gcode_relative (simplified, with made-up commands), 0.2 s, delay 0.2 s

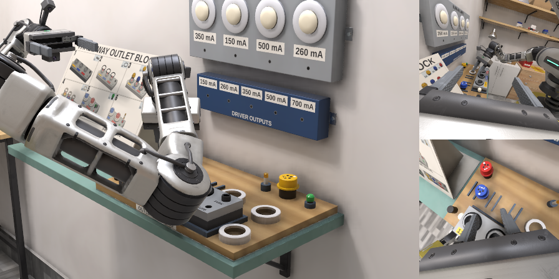R 463 -87 119, 36 40 -84, 74 -67 0, 49. L 386 207 293, 8 -99 -7, -100 -8 1, 110. Camera -225 -1053 506, 60 74 -30, 78 -63 0

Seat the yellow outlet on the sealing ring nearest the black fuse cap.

T1 G91 G1 X35.5 Y-41.1 Z0.6 A1.5 B-1.8 C-6.1 S48.9
